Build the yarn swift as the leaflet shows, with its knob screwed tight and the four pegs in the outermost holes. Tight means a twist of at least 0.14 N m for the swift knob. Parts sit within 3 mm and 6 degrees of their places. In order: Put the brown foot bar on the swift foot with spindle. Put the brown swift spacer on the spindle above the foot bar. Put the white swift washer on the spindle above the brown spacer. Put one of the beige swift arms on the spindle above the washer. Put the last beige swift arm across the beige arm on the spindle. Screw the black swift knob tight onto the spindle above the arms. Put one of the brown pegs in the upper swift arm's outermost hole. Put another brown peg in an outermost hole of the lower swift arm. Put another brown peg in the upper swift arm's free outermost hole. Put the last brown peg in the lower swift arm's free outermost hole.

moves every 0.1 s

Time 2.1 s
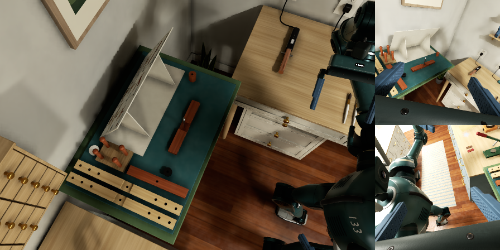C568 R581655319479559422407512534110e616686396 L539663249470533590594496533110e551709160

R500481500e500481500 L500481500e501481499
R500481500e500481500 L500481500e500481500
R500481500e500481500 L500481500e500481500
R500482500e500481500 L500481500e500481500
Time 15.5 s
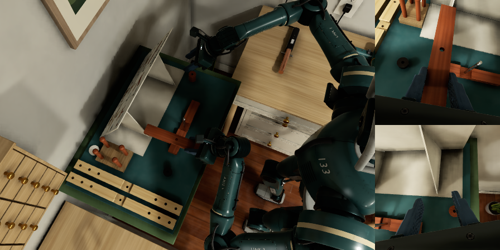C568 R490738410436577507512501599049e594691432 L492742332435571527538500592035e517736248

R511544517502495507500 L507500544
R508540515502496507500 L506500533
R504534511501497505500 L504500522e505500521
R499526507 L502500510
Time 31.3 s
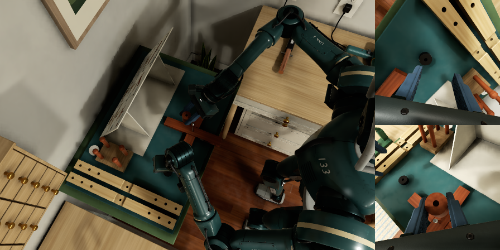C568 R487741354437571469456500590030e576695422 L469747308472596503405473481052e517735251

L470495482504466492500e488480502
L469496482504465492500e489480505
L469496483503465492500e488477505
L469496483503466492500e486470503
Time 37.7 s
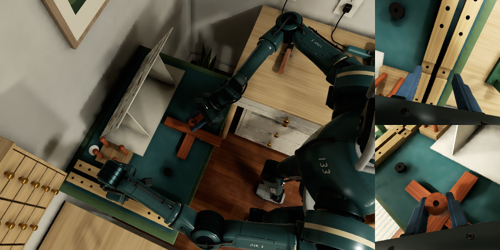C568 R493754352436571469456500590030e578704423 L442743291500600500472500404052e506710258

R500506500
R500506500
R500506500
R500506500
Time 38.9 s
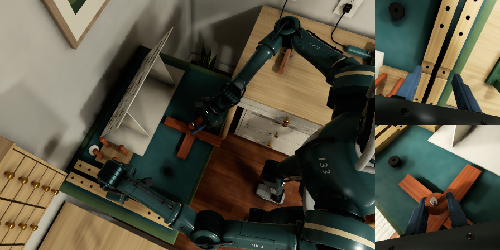C568 R492762352436571469456500590030e579708422 L442743291500600500472500404052e506710258

R501506500
R500506500
R500506500
R500506500e498499499
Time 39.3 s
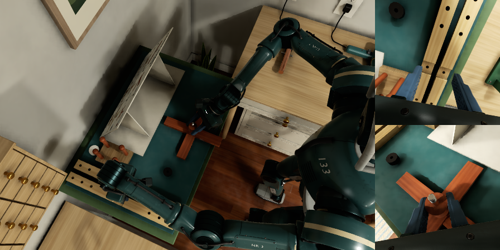C568 R493764352436571469456500590030e579710422 L442743291500600500472500404052e506710258

R500506500e498499499
R500505500
R500505500
R500500500
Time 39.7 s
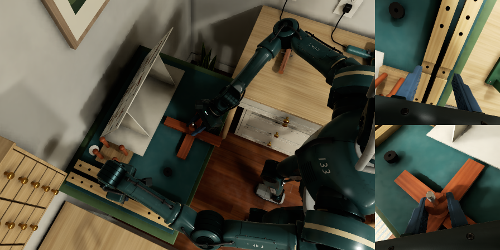C568 R493766352436570469456500590030e578710422 L442743291500600500472500404052e506710258

hold
hold
hold
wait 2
R500500500500500500518 L499499500
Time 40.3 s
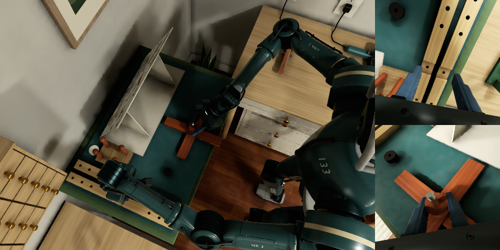C568 R493766352436571469456500590030e578710422 L442743291500600500472500404052e506710258

L496496500
L494493501
L495495501
hold
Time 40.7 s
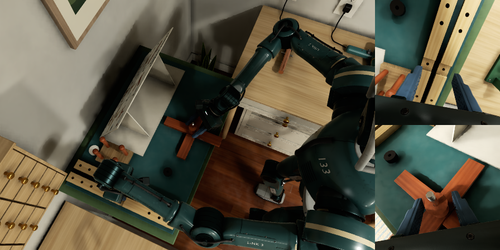C568 R493766352436571469456500590048e578710422 L440741291500600500472500404052e506706260

hold
R500499500
R503491502
R507480504
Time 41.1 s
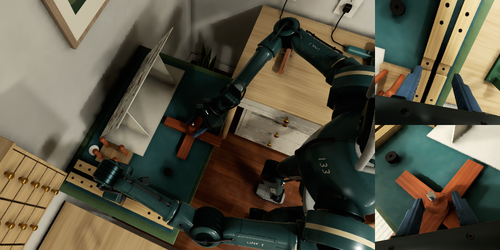C568 R493764353436571469456500590048e579709422 L440741291500600500472500404052e506706260

R511468507500501500500
R515461510
R518460517501503500500e521475514
R520462524500505500500
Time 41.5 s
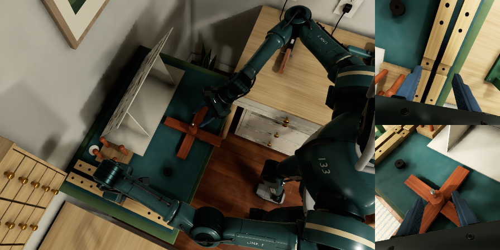C568 R500748358435571471459499591048e585701428 L440741291500600500472500404052e506706260

R522464529500506500500 L500499500
R524468532500507500500
R526473535500507500500
R526479536500507500500
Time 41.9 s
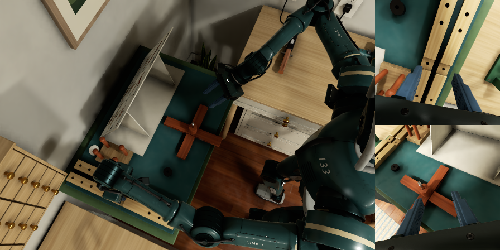C568 R510735373432570478468500595048e601695434 L440741291500600500472500404052e506706260

R525487535500507500500
R522492529500507500500
R517496523500505500500
R511498515500503500500
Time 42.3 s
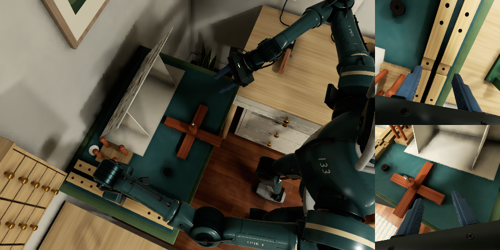C568 R518732384430570483476500597048e617693436 L440741291500600500472500404052e506706260

R505499508500502500500
hold
hold
hold
B504501498
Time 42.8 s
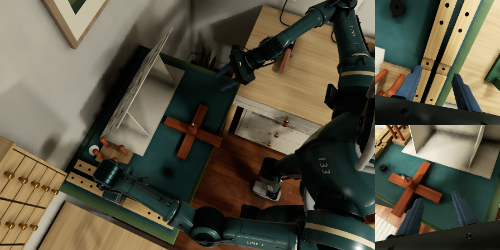C568 R519732386430570484478500597048e620693436 L440741291500600500472500404052e506706260

B514502492
B529504484
R498502501 L498502501500500499500 B543505476
B554507470
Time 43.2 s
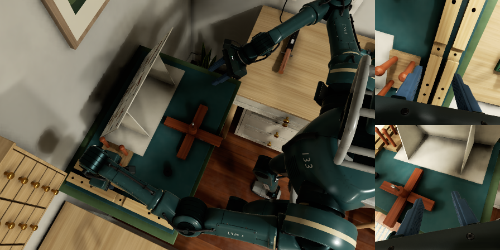C568 R510732393429570488483499599048e615693438 L427741303500600500467500406052e494706267

B559507467
B561507466
B557507468
B547506473
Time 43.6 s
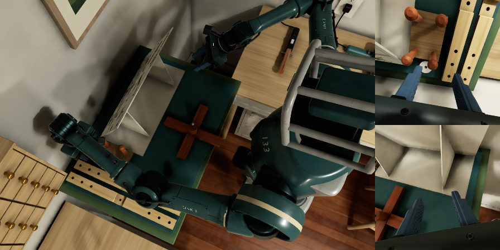C568 R495732409429570495492500600048e604693443 L403741327501600500458500409052e467706284

B535504480
B522503487
hold
hold
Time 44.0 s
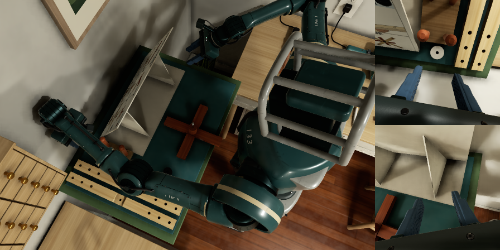C568 R491732414429570497495500600048e599693445 L396741335500600500455500411052e455706293

hold
hold
hold
hold
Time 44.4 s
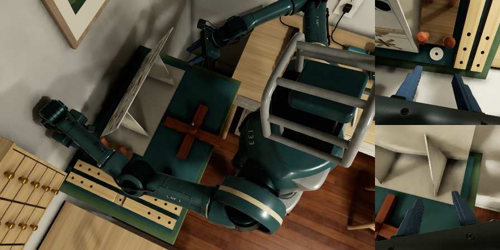C568 R491732413429570497495500600048e600693445 L397741335500600500455500411052e456706292

hold
hold
hold
L500512500
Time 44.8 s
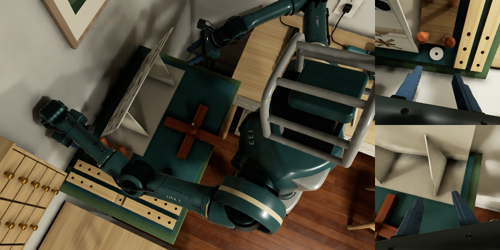C568 R491732413429570497495500600048e600693445 L397741335500600500455500411052e456706292

L501524500
L501536500
L501541501
L501543501
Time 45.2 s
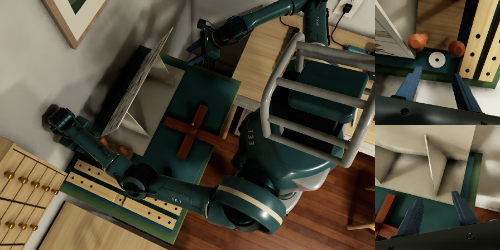C568 R491732413429570497495500600048e600693445 L397756335500600500455500411052e457713292

L501541501
L501534500
L501526500
L501520500
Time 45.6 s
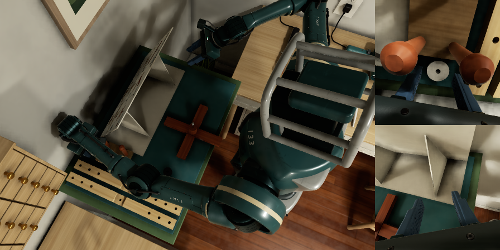C568 R491732413429570497495500600048e600693445 L397770335500600500455500411052e459718293

L500516500
L500510500
hold
hold
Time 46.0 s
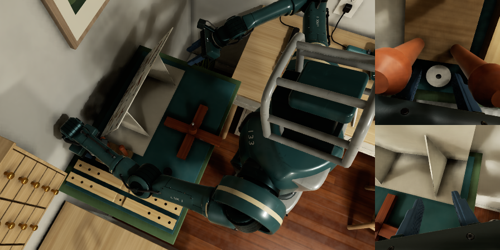C568 R491732413429570497495500600048e600693445 L397773335500600500455500411052e460719293

L500500500500500500460
L500500500500500500460
L500500500500500500460
L500500500500500500460
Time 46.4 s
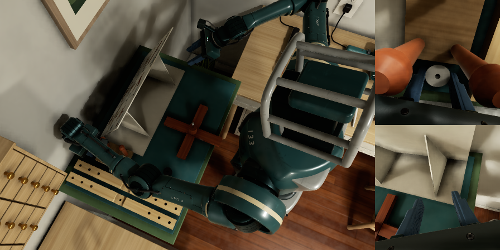C568 R491732413429570497495500600048e600693445 L397773335500600500455500411039e460719293

hold
hold
L499488500
L499475500
L499459500
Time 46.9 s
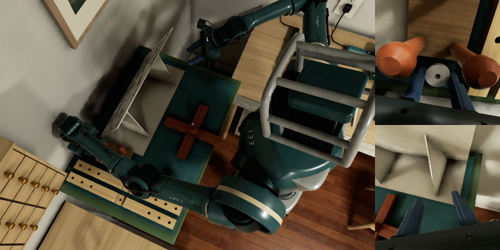C568 R491732413429570497495500600048e600693445 L397768335500600500455500411038e459718292

L500451500
L500449501
L501456501
L500465500
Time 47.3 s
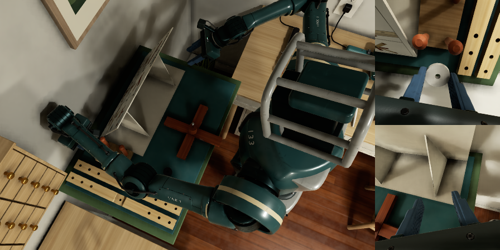C568 R491732413429570497495500600048e600693445 L397748335500600500455500411038e457711292

L500476500
L500489500
hold
L500500500
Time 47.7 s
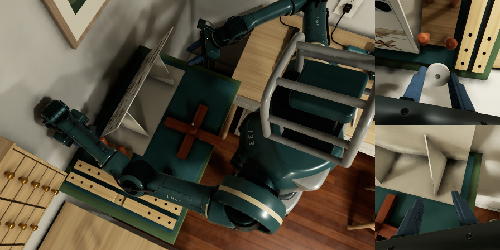C568 R491732413429570497495500600048e600693445 L397742335500600500455500411038e456707293

hold
B499500500
B493499500
B481499501
B467498501
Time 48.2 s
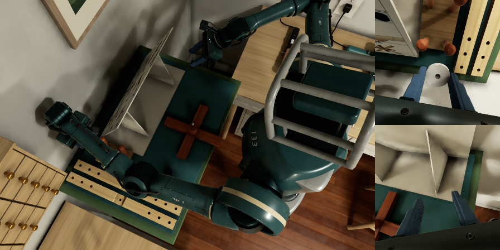C568 R495732412429570497495500600048e602693444 L401742333501600500455500411038e459707291

B455497501
B446496501
B440495502
B436495502
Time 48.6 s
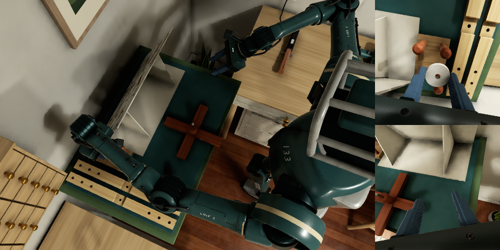C568 R516732401429570497495500600048e621693435 L422742322500600500455500410038e479707282

B435495502
B438496501
B445496501
B455497501
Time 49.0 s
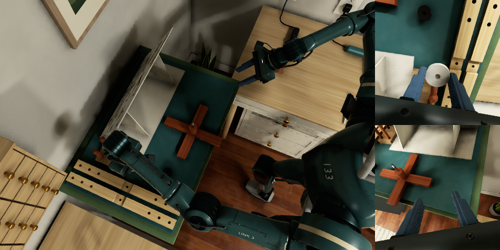C568 R539732390428570497495499600048e644693424 L446741311500600500456500410038e502707270

B467497501
B480498501
hold
hold
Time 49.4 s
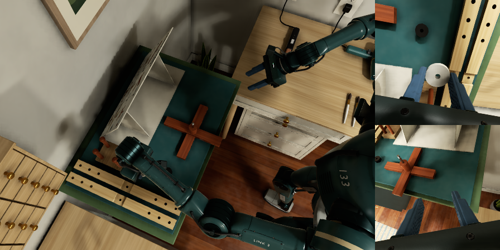C568 R545732387429570496494499600048e653693420 L452742307500600500456500410038e512707266

hold
hold
hold
hold
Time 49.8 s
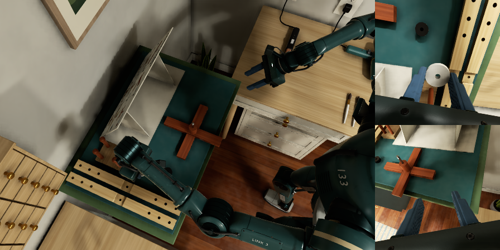C568 R545732387429570496494500600048e653693420 L452742308500600500456500410038e511707266

hold
L508501509
L518501519
L529501530
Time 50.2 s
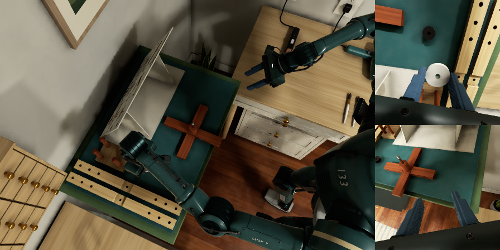C568 R545732387429570496494500600048e653693420 L456742313500600500456500410038e512709267

L535501536
L538502540
L539502541500500500500
L539502541
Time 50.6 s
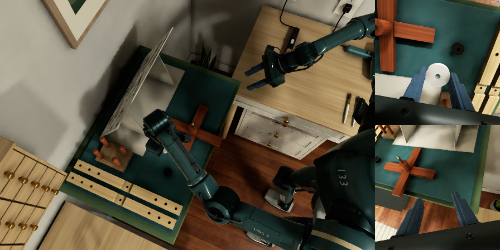C568 R545732387429570496494500600048e653693420 L472743330500600500456500410038e517714275

L540502541
L536502538
L531501533
L523500524
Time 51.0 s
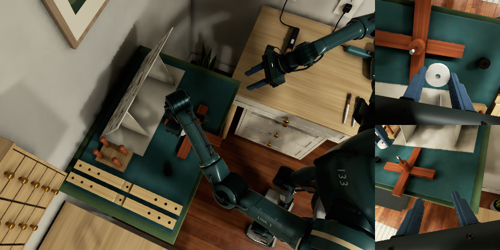C568 R545732387429570496494500600048e653693420 L486744346500600500456500410038e523715286

L516500517
L509500509
hold
hold
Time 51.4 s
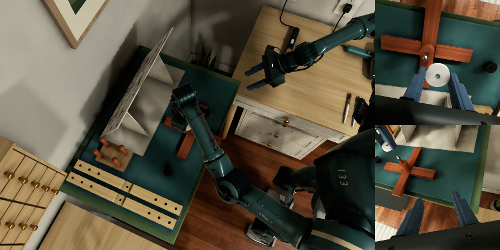C568 R545732387429570496494500600048e653693420 L489744349500600500456500410038e525715289

hold
hold
L505502504
L510503508500500501500
L514505511
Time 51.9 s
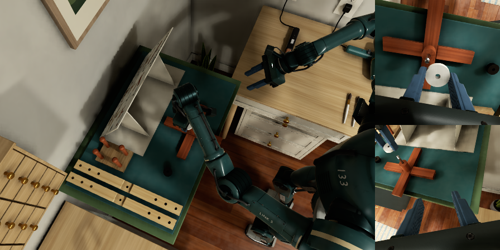C568 R545732387429570496494500600048e653693420 L491744351500600500456500410038e526715290

L514506511
L509509507
L504509503
L501506500
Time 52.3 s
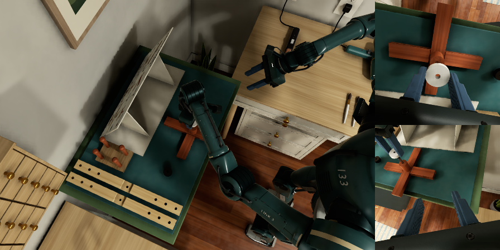C568 R545732387429570496494500600048e653693420 L495748354500600500456500410038e529717291

L500502500
hold
L500500500
L500500500
L500502500
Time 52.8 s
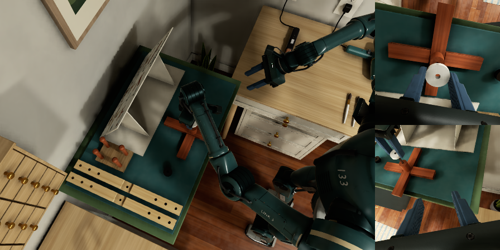C568 R545732387429570496494500600048e653693420 L495748354500600500456500410038e529718291

L500505500
L500506500
L500506500
L500506500
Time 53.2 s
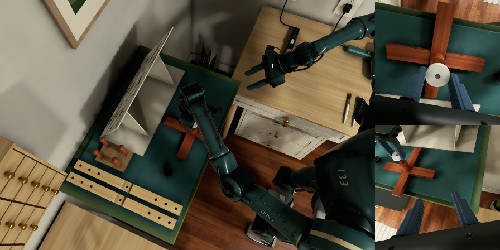C568 R545732387429570496494500600048e653693420 L495751354500600500456500410038e529718291

L500506500
L500506500
L500506500
L500500500
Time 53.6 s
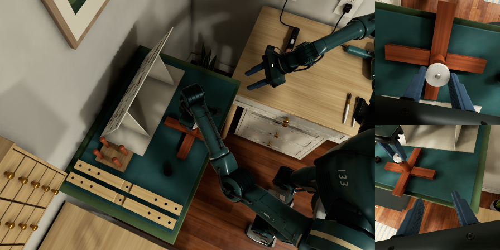C568 R545732387429570496494499600048e653693420 L495752354500600500456500410038e529719291

hold
hold
hold
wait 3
L498500501
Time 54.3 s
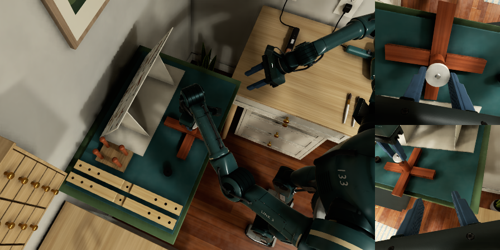C568 R545732387429570496494500600048e653693420 L495752354500600500456500410038e529719291

L497501501
L499501500
L503501498
L502501499
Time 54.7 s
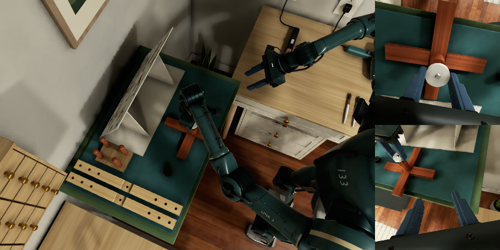C568 R545732387429570496494500600048e653693420 L495752354500600500456500410038e529720291

L500501503
L498500502
L498500498
L500500497
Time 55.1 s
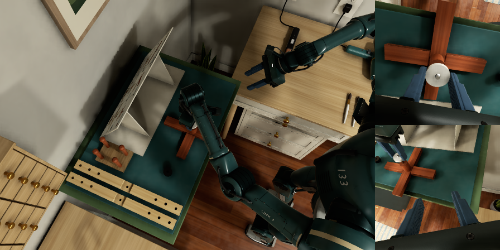C568 R545732387429570496494500600048e653693420 L494752354500600500456500410038e529719291

L503501500
L501501502
L498501502
hold
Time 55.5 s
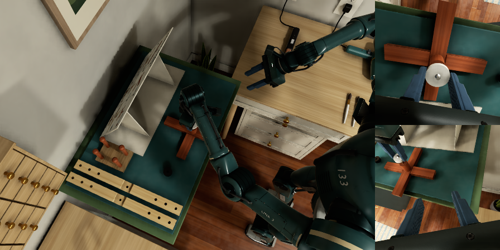C568 R545732387429570496494500600048e653693420 L495753354500600500456500410038e529719291

L500500500
L501500499
hold
hold
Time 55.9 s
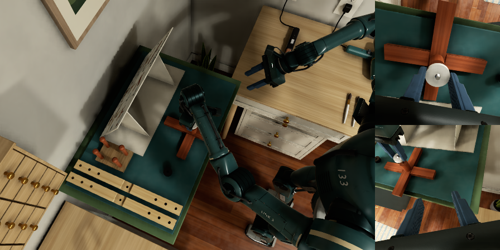C568 R545732387429570496494500600048e653693420 L495753354500600500456500410038e529720291

L500501500
L500502500
L500504500
L500506500
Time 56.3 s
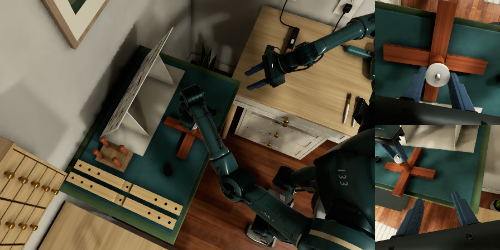C568 R545732387429570496494500600048e653693420 L495754354500600500456500410038e529720291

L500507500
L500506500
L500506500
L500506500
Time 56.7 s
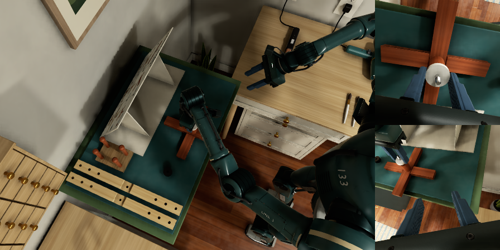C568 R545732387429570496494500600048e653693420 L495756354500600500456500410038e530721291

L500506500
L500506500
L500506500
L500506500
